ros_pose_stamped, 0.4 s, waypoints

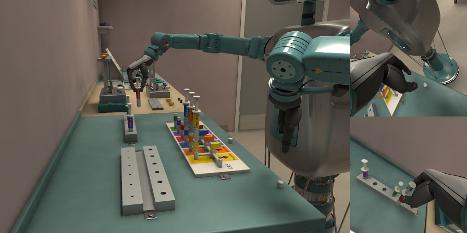R 611 -279 150, -1 24 -97, 100 9 1, 2, tips 15 34 124, 17 58 126, 6 44 64. L 267 273 112, 0 0 -100, 41 91 0, 16, tips 15 -25 125, 16 -69 125, 6 -43 74. Base. Camera 573 833 335, -10 -96 -26, -99 10 0
right_pose: {position: {x: 0.6110, y: -0.2794, z: 0.1501}, orientation: {x: -0.668, y: -0.735, z: -0.087, w: 0.085}}
right_gripper: {position: 0.0020}
right_thumb: {thumb_x: 0.0152, thumb_y: 0.0339, thumb_z: 0.1240}
right_index: {index_x: 0.0167, index_y: 0.0578, index_z: 0.1257}
right_middle: {middle_x: 0.0065, middle_y: 0.0439, middle_z: 0.0638}
left_pose: {position: {x: 0.2674, y: 0.2726, z: 0.1125}, orientation: {x: 0.212, y: 0.977, z: 0.001, w: 0.001}}
left_gripper: {position: 0.0156}
left_thumb: {thumb_x: 0.0148, thumb_y: -0.0253, thumb_z: 0.1247}
left_index: {index_x: 0.0155, index_y: -0.0687, index_z: 0.1251}
left_middle: {middle_x: 0.0060, middle_y: -0.0430, middle_z: 0.0742}
base: {forward: 0.0000, left: 0.0000, turn_left: 0.000}

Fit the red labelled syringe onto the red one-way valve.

right_pose: {position: {x: 0.5562, y: -0.1973, z: 0.1639}, orientation: {x: -0.667, y: -0.734, z: -0.092, w: 0.086}}
right_gripper: {position: 0.0000}
right_thumb: {thumb_x: 0.0194, thumb_y: 0.0591, thumb_z: 0.1138}
right_index: {index_x: 0.0208, index_y: 0.0308, index_z: 0.1129}
right_middle: {middle_x: 0.0064, middle_y: 0.0444, middle_z: 0.0629}
left_pose: {position: {x: 0.2674, y: 0.2727, z: 0.1126}, orientation: {x: 0.212, y: 0.977, z: 0.001, w: 0.001}}
left_gripper: {position: 0.0159}
left_thumb: {thumb_x: 0.0150, thumb_y: -0.0254, thumb_z: 0.1247}
left_index: {index_x: 0.0157, index_y: -0.0679, index_z: 0.1244}
left_middle: {middle_x: 0.0060, middle_y: -0.0432, middle_z: 0.0745}
base: {forward: 0.0000, left: -0.0002, turn_left: 0.000}
